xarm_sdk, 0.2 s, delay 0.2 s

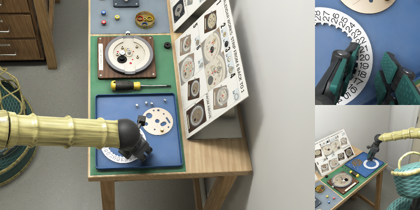R 667 -650 31, 27 21 -94, 60 -80 -1, 35. Camera 477 -1299 1396, 18 50 -85, 97 -23 7
arm.set_servo_cartesian([667.5, -649.8, 31.1, -179.4, -20.1, 36.8])
arm.set_gripper_position(265)

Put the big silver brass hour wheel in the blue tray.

arm.set_servo_cartesian([667.7, -649.1, 40.1, -179.5, -20.0, 36.8])
